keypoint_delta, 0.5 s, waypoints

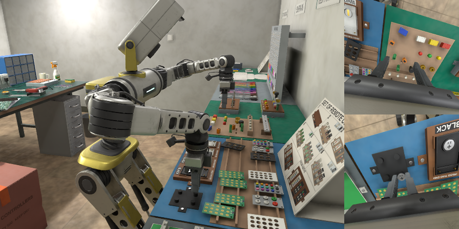R 69 461 718, 0 100 0, 26 0 96, 21. L 257 356 1279, 0 100 0, 25 0 97, 63. Base. Camera 1300, 0 30 95, 100 1 0

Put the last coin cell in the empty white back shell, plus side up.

R526465690501501507498501498 L500500500500500500500500500 B500500500
